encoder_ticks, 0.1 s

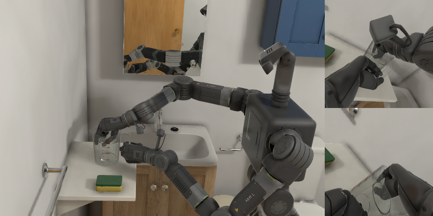R joints 92 30 -96 86 -145 56 -119, 663 -120 90, 40 -13 -91, 90 23 37, 5, tips 14 33 124, 15 63 125, 6 43 67, -10 42 59, -22 40 53. L joints 33 3 -39 95 -162 37 -95, 544 -131 82, 19 -95 -24, -98 -18 -5, 4, tips 15 -37 124, 19 -56 126, 4 -57 125, -13 -55 121, -28 -52 109. Torso joints 342. Camera 523 1219 808, -7 -92 -38, -100 5 6
3098,2393,957,3032,399,2689,689,5,14,33,124,15,63,125,6,43,67,-10,42,59,-22,40,53,2427,2086,1604,3134,205,2471,972,4,15,-37,124,19,-56,126,4,-57,125,-13,-55,121,-28,-52,109,342

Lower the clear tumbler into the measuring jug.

3100,2394,958,3034,398,2691,688,8,14,31,124,15,63,125,6,44,71,-10,41,63,-21,39,57,2426,2086,1605,3134,205,2473,973,0,18,-64,112,19,-39,119,4,-52,123,-12,-51,119,-27,-53,109,342
